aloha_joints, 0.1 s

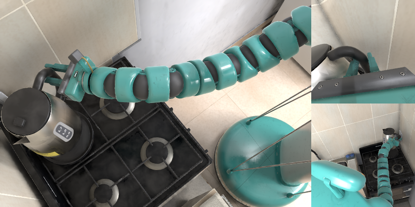R joints -17 22 -9 11 -56 -18 46, 929 71 334, 94 -16 -29, -16 -99 0, 27. Torso joints 830. Camera 597 394 1113, 4 -33 -94, -99 -13 0
[-0.297, 0.379, -0.149, 0.201, -0.971, -0.316, 0.803, 0.24, 0.830]

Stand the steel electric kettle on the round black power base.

[-0.261, 0.375, -0.174, 0.201, -0.993, -0.312, 0.840, 0.00, 0.819]
